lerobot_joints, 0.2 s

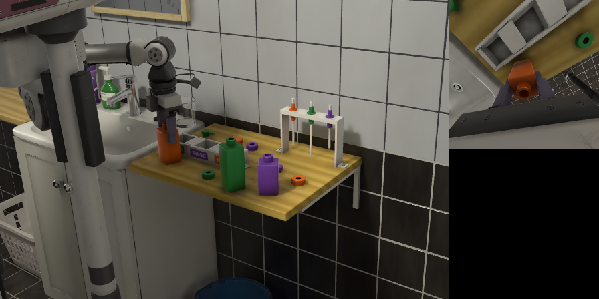R joints -58 92 85 136 85 92 137, 570 -57 790, 0 0 -100, -58 -82 0, 44. Torso joints 504. Base. Camera -685 -855 1363, 82 42 -39, 43 -90 -5
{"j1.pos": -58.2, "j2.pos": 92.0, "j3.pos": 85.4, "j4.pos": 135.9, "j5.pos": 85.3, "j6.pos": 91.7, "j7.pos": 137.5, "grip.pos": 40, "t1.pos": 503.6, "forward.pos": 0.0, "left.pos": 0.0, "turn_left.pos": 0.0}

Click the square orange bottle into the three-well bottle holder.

{"j1.pos": -57.9, "j2.pos": 93.0, "j3.pos": 83.2, "j4.pos": 135.8, "j5.pos": 83.0, "j6.pos": 92.5, "j7.pos": 136.0, "grip.pos": 31, "t1.pos": 503.6, "forward.pos": -0.1, "left.pos": 0.0, "turn_left.pos": 0.0}
